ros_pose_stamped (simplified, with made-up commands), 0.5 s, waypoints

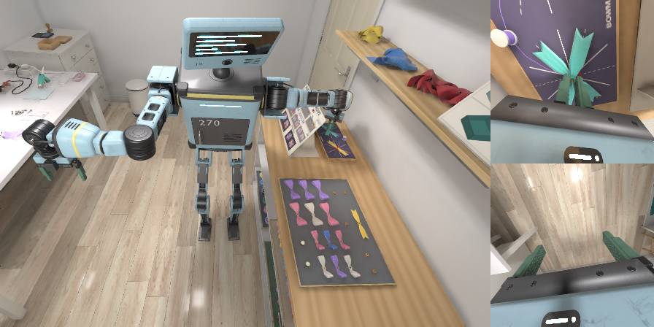R 376 -580 227, 0 0 -100, 0 100 0, 110. L -264 726 44, 0 -1 -100, -49 -87 0, 11. Base. Camera 1056 5 969, -72 10 -69, 6 100 8
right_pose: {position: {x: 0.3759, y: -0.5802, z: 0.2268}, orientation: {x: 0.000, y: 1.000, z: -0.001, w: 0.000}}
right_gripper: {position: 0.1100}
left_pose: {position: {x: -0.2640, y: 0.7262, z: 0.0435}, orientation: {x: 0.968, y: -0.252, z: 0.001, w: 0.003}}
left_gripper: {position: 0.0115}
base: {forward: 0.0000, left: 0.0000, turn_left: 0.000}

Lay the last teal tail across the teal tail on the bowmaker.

left_pose: {position: {x: -0.2640, y: 0.7262, z: 0.0401}, orientation: {x: 0.968, y: -0.252, z: 0.001, w: 0.002}}
left_gripper: {position: 0.0265}
base: {forward: 0.0002, left: 0.0000, turn_left: 0.000}
